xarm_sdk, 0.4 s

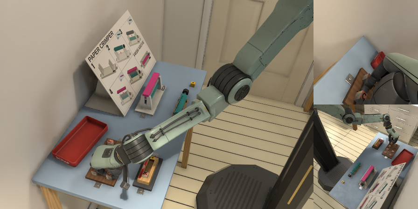R 491 538 36, 5 -22 -98, 98 22 0, 5, tips 20 38 148, 21 72 150, 8 52 85, -13 48 76. Camera 49 1020 992, 34 -63 -69, -87 -50 3
arm.set_servo_cartesian([491.3, 537.6, 36.2, 179.9, 12.8, 102.4])
arm.set_gripper_position(36)
arm.move_thumb(19.9, 38.0, 148.1)
arm.move_index(21.2, 71.5, 150.1)
arm.move_middle(8.2, 52.5, 84.8)
arm.move_ring(-13.4, 48.2, 75.7)

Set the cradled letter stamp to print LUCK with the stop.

arm.set_servo_cartesian([486.3, 533.3, 61.6, 180.1, 13.1, 111.0])
arm.set_gripper_position(0)
arm.move_thumb(20.9, 52.9, 144.3)
arm.move_index(23.3, 56.0, 144.7)
arm.move_middle(8.3, 52.5, 78.0)
arm.move_ring(-13.4, 49.3, 70.6)
